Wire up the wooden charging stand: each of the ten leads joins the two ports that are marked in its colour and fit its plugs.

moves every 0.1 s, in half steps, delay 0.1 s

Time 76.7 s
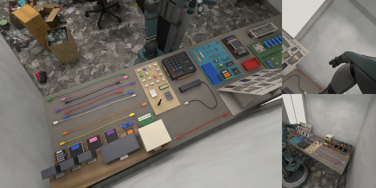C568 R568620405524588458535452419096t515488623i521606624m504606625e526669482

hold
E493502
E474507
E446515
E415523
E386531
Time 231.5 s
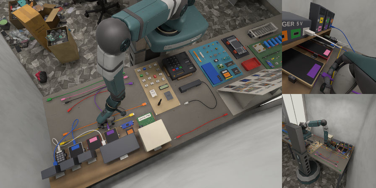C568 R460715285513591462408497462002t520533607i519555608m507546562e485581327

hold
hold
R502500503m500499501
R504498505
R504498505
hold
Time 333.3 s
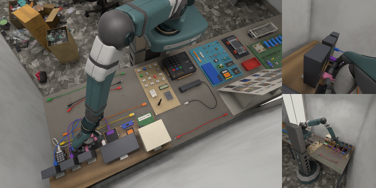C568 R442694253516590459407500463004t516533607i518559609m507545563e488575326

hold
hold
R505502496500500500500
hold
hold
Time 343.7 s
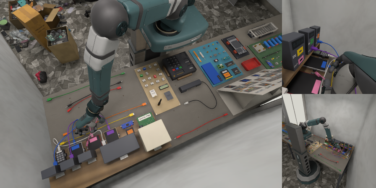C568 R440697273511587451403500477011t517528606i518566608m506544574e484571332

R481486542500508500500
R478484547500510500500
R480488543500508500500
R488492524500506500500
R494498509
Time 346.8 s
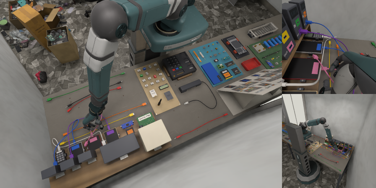C568 R447705279528585454405531499014t517527606i518568608m506544574e483572332

Rt500505500i500495500
hold
Ri500495500
R500500500i500495500
Rt500501500i501495500
Rt500501500i501495500
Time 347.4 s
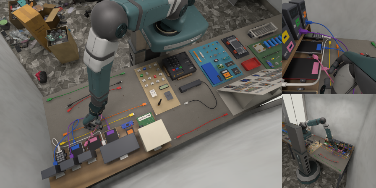C568 R447705279528585454405531499005t517532606i518561608m506544574e483572332

Rt500502500i501495500
Rt500503500i500495500
Rt500504500i500495500
Rt500504500i500495500
Ri501495499
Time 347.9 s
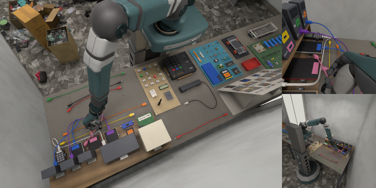C568 R447705279528585454405531499000t517535607i519554609m506544574e483572332

Rt500503500i501494499
Rt500503500i501494498
Rt501505499
Rt501502499i501498498
Rt501506497i501494496m500500498
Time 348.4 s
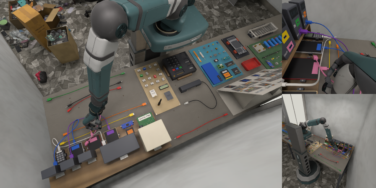C568 R447705279528585454405531499000t517537608i519551609m506544574e483572332

Rt502509494i502491493m500500497
Rt502510494i502490493
Rm500500497
Rm500500497
Rm500500497
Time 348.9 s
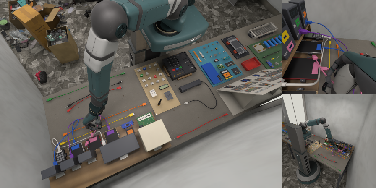C568 R447705279528585454405531499000t517537607i519551608m507544570e483572332

Rm500500497
Rm500500497
Rm500500497
Rm500500497
Rm500500497
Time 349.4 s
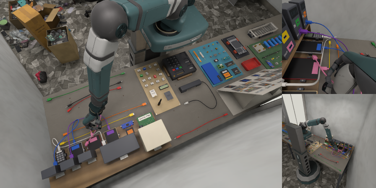C568 R447705279528585454405531499000t517537607i519551608m507544566e483572332

hold
Rm500501498
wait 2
R500494500
R500486500
R498478501
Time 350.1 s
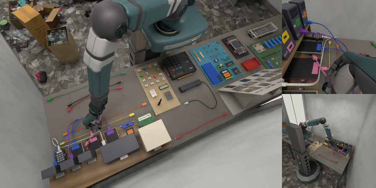C568 R447704279528585454405531499000t517537607i519551608m507545563e484571332

R498470501
R500464503
R501462504500502500500
R498462504
R498464504
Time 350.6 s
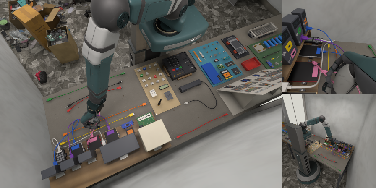C568 R446696280527584454405530499000t517537607i519551608m507545563e486563335

R500470503
R501480502
R500490500
hold
hold
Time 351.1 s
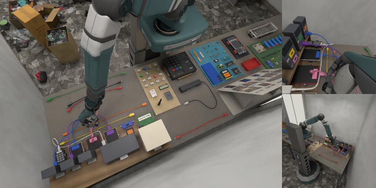C568 R446690281527585454405530499000t517537607i519551608m507545563e487559337

hold
hold
hold
hold
hold
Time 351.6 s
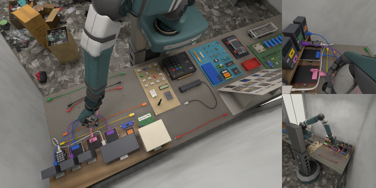C568 R446690281527585454405530499000t517537607i519551608m507545563e487559337

R498482507500502500500
R494468515
R487464530502500503500
R485470546505496506500
R489484556507488512500
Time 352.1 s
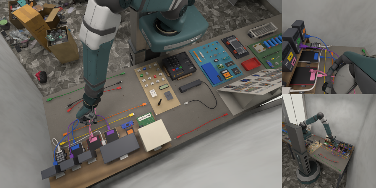C568 R444684286526585455404529500000t517537607i519551608m507545563e487553342

R496500558509480518500
R507512552512474519500
R515516544512472519500
R520516537512472519500
R521516534512472519500
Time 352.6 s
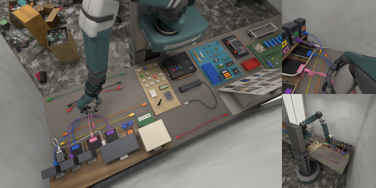C568 R445685300519593468403514481000t517537607i519551608m507545563e486551346

R521518534512472519500
R521518534513472518500
R522518533513472518500
R522518533513474518500
R520520533513474520500
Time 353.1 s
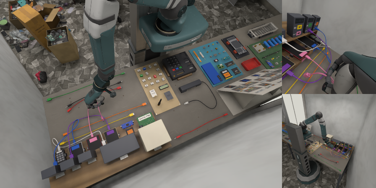C568 R450690310509598483410501457000t517537607i519551608m507545563e484553346

R518522531513474520500
R520524530514474519500
R520524530514474519500
R517526530514474519500
R517530530514474519500
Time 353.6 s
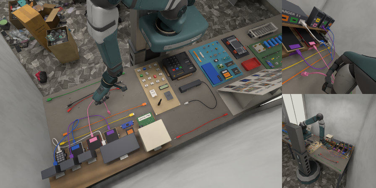C568 R455697319492600496424492436000t517537607i519551608m507545563e480559344

R511538532514476519500
R505546534513480518500
R494556532508492511500
R483562528504502505500
R480558523501506502500
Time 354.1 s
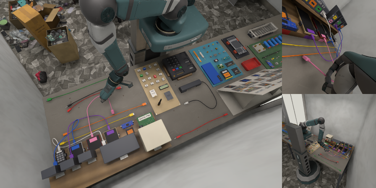C568 R456709328478597505436490424000t517537607i519551608m507545563e473574343

R482548519500506500500
R488536514500504500500
R492524509500504500500
R495512504
hold
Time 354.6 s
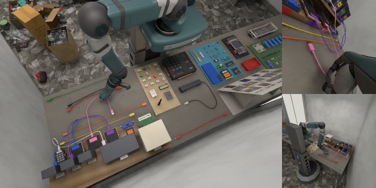C568 R452720331478597507433490427000t517537607i519551608m507545563e469583344

hold
hold
R495502504
R491506504500502500500
R489506506500502500500
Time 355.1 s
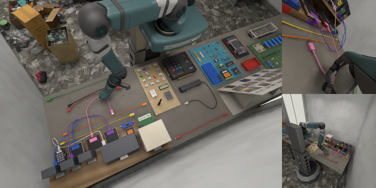C568 R451720332478597507432490427000t517537607i519551608m507545563e468584345

R489506506500502500500
R494504505500502500500
hold
hold
hold
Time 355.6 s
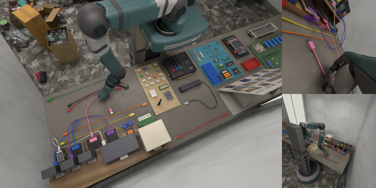C568 R449721333478597507431490428000t517537607i519551608m507545563e468585346

Rt502508496i502493495m500500501
Rt501502498i500501498m500498503
Rt501494501i499510499m500500506
Rt500492500i498513499m500499506
Rt500491501i498513500m500500505
Rt500495500i499507501
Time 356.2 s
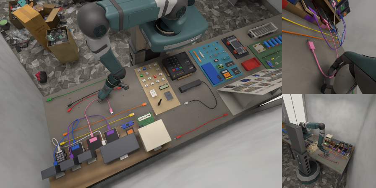C568 R449721333478597507431490428008t517531607i518563607m507544570e468585346

Rt500499500i500502501m499500505
hold
hold
Rm500500501
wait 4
R503480498495504496500t500497500i500503500
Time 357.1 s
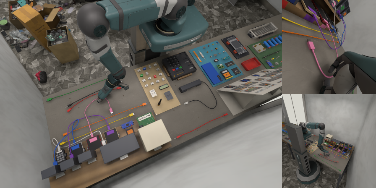C568 R449721333478597507431490428010t517529607i518565608m506543574e468585346

R507462492490510493500
R510462490484516489500
R513474488482520486500
R514484485481522484500
R514488485481524484500
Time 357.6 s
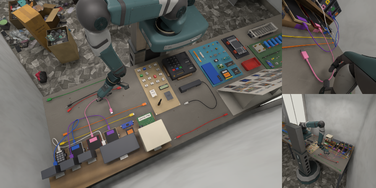C568 R452714330487599498421489440014t518527607i518568608m506543574e470577345

R515492486480524483500
R516492485480524483500i499500500
R515492484481524484500
R514492485481522484500
R515494486482522483500
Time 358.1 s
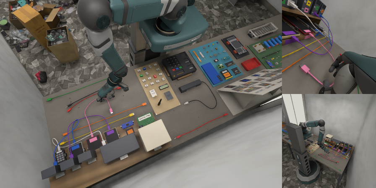C568 R457711325500598480408492461014t518526607i517568608m506543574e472575343

R515494486484520485500
R512494489486518488500
R508496491487514490500
R505498494492508493500
hold
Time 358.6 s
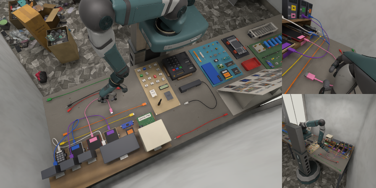C568 R460710322507594467403500477014t518526607i517568608m506543574e474574341

R500500500500500500500
hold
R502502496i500499500
R505516476500494500500
R506530458500490500500
R505542454500490500500
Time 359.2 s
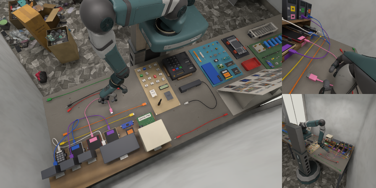C568 R461712318509594467403500475014t518526607i517567608m506543574e475577338

R505546464500492500500
R503540480500494500500
R501530492
R500516497
hold
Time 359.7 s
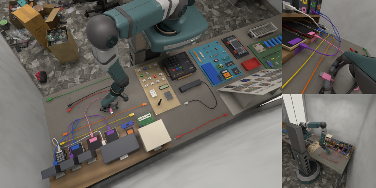C568 R462722312510594468405500470014t518526607i517567608m506543574e476586334

hold
Rt500505500i501494500
hold
hold
Ri500494500
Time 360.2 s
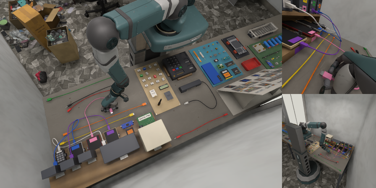C568 R462723312510594467405500470007t518531607i518562608m506543574e476586334

Rt500502500i500494500
hold
Rt500499499i500499498
Rt500502498i501497497m500500498
Rt500504497i501495496m500500497
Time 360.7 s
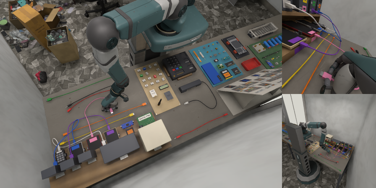C568 R462722312510594467405500470006t517530607i518559608m506543574e476586334

Ri501496498m500500497
Rt501505498i501494498m500500497
Ri501493497m500500497
R500500500498502501500m500500497
R500500500492508499500t500504498m500500497
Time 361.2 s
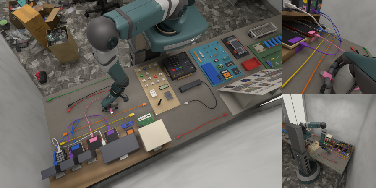C568 R462723312510594467405500470004t518532606i518559608m506543569e476587334

R500500500485516496500
R501502502479522496500m500500497
R501502502476522495500
R501502502476522495500m500500497
R501502502475520496500
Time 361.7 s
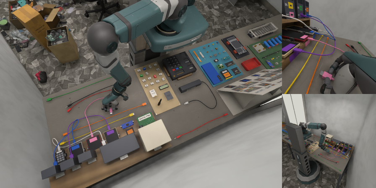C568 R462722311506585448401500488004t518532607i518559608m506543565e475592334

R500502500476518498500
R500502500480514500500m500501499
R500500500496502501500
R500500500513492500500
R500500500521486502500
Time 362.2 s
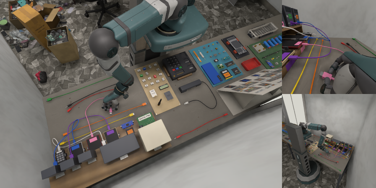C568 R461722311503581441400500494004t518532607i518559608m506544563e474595334

R500500500520486503500
R502500499511492502500
R502500499
hold
R500500500500500500500
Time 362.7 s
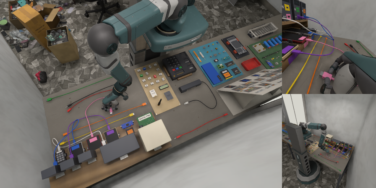C568 R462722311506586449401500488004t518532607i518559608m506544563e475592334

Rt500506496i502491495
Rt500514493i503485491m500500501
R499496498t501521487i505478485
R498472494
R498444487500498500500t502522486i504477483m500501499
R489428476501494502500
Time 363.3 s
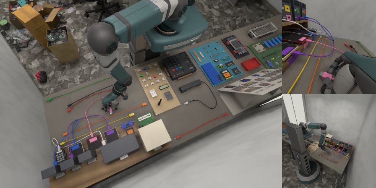C568 R461718310506586449401500487004t517533607i518559609m506544564e476586334

R478420461502494503500
R470420450502492503500
R465426444502492503500
R456436435502492503500
R452446429502492503500
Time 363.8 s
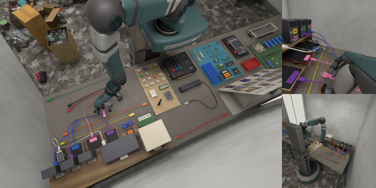C568 R454698298507587451402497481004t517533607i519559609m506545563e482565337

R448456424502492503500
R447466420501492504500
R454480415501492504500
R464496409502490503500
R479510408502488503500
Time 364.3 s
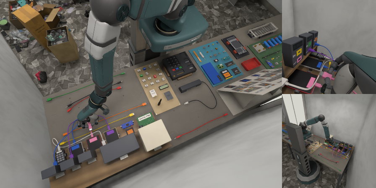C568 R441689276508588453404495473004t517533607i519559609m506545563e485565334

R491518414501488504500
R502520429500490503500
R509518446498492501500
R507510470
hold
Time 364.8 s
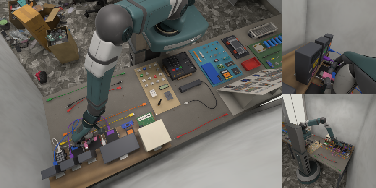C568 R440694257511589455407493464004t517533607i519559609m506545563e487574328

hold
R501500502
hold
hold
hold
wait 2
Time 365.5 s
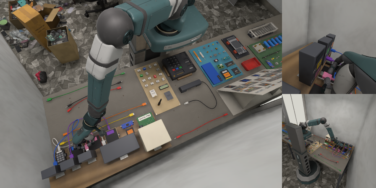C568 R440694257511588455407493464004t517533607i519559609m506545563e487574328

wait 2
R501502494500500497500
R503504490501502494500
hold
R502502499
R500500500502500499500
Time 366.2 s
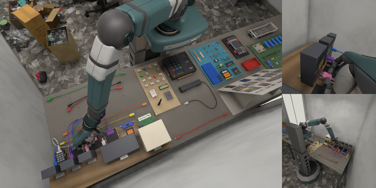C568 R440694255513588455407496465004t517533607i519559609m506545563e488575327

hold
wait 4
R502500499
R502502499t503522486
R503502498
hold
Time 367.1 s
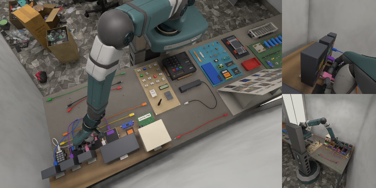C568 R441695255513589455407496465004t518533607i519559609m506545563e488575327

R502500496
R502500496
R504500495500500500500
R502498493
R504498492
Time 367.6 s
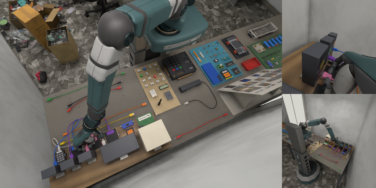C568 R441695255514588455407497465004t518533607i519559609m506545563e488575327

R504500492498500501500
R502500493
R502500493500500500500
R502498496
hold
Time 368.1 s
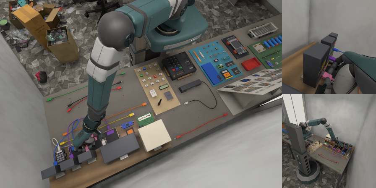C568 R441695254514588455406497465004t517533607i519559609m506545563e488576326

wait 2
R502500496
hold
R502498493
hold
R503498490
hold
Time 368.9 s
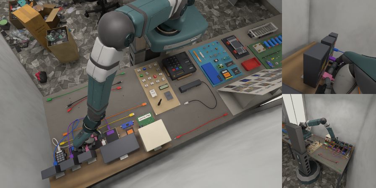C568 R441695254514588455406497465004t517533607i518559609m506545563e488576326

hold
R504498492
R504498489
hold
hold
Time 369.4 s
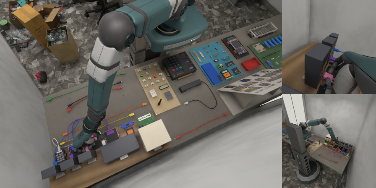C568 R442694253514588455407497465004t516533607i519559609m506545563e488576326

Rt505522487i505476482
hold
hold
hold
hold
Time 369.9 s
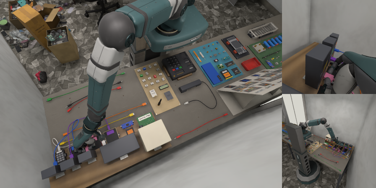C568 R442694253514588455407497464004t517533607i518559609m506545563e488576326

R502500496500500500500
hold
hold
hold
hold
hold
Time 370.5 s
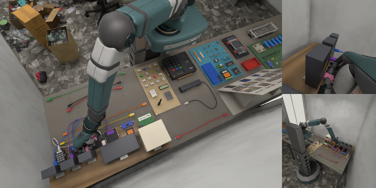C568 R442694253515588454407497465004t517533607i518559609m506545563e488576326

hold
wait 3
R500500497t502512494i502487492
R500500500t499500500i500499500
Rt500498500i500502500
Rt500495500i500504500
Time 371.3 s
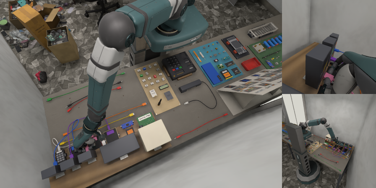C568 R442694253514588454407497465005t517532607i518559609m506545563e488576326

R500498503t501494501i500505500
R498494507501500502500t500496500
R494492515t500500499i500503500m500499503
R491496522501500502500t500502499i500501499m500499506
R491502522501502502500
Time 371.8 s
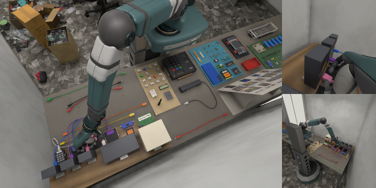C568 R441693255513588455407496465012t517527607i518565609m506545564e488574327

R492506519501502502500m500500506
R494504512t500501500m500500505
Rm500499505
hold
hold
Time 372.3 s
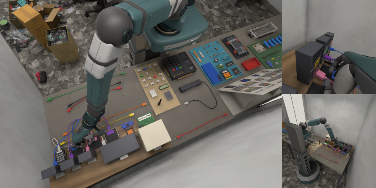C568 R440694258512589455406496465010t518529607i518565608m506543574e487574328

R504504502t500505500i500495500
R508508504
R508508504i500495500
Ri501494500
Rt500501500i501494500
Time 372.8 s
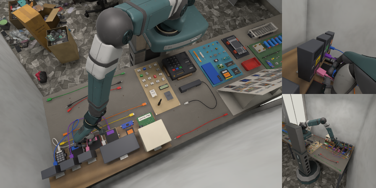C568 R441695259512589455406496465002t518534607i518559608m506543574e487574328

Rt500497500i501494500
Ri501494499
Rt500502498i500497498
Rt501511495i502492494m500500498
Rt502519490i503486489m500500497
